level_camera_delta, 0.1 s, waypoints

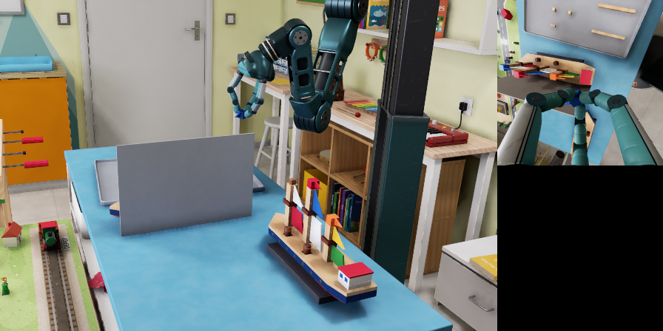R 1 342 1401, -26 96 -5, 96 26 3, 13, tips 0 -18 152, 7 4 148, -15 9 152. Base. Camera 624, 1 34 94, 100 -3 0

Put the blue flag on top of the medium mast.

R551481366505452492487t500510496i499498498m510489494 B500500500
